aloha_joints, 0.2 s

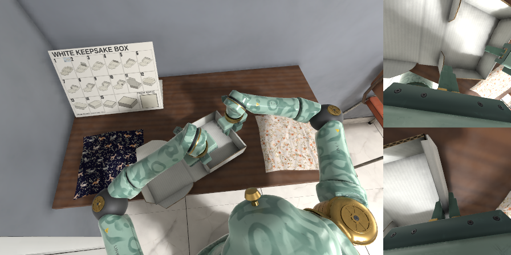R joints 106 46 -87 102 -128 112 15, 561 -222 24, 0 0 -100, 7 -100 0, 9. L joints 102 9 -69 102 -137 120 55, 483 -55 102, 3 -24 -97, 10 -96 24, 0. Torso joints 140. Base. Camera 270 90 764, 45 -21 -87, -46 -89 -2
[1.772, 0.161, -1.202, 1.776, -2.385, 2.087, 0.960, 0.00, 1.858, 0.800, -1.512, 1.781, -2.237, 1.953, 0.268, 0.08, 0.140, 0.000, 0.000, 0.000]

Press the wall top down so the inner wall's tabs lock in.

[1.744, 0.113, -1.178, 1.762, -2.425, 2.055, 1.025, 0.00, 1.844, 0.802, -1.516, 1.776, -2.238, 1.941, 0.268, 0.06, 0.139, 0.000, 0.000, 0.000]
